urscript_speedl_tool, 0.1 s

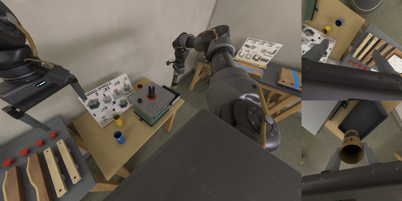R 210 504 695, 0 100 0, -24 0 97, 51. L -250 240 174, 0 100 0, -43 0 -91, 110. Base. Camera 783, 0 75 66, 100 0 0

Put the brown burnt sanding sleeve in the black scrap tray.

speedl(in_tool([-0.034, 0.015, 0.237, -0.04, -0.01, 0.06]), a=5) # right
rq_move(142) # right
speedl(in_tool([0.000, 0.000, 0.000, 0.00, 0.00, 0.00]), a=5) # left
rq_move(0) # left
set_base([0.000, 0.000, 0.00])
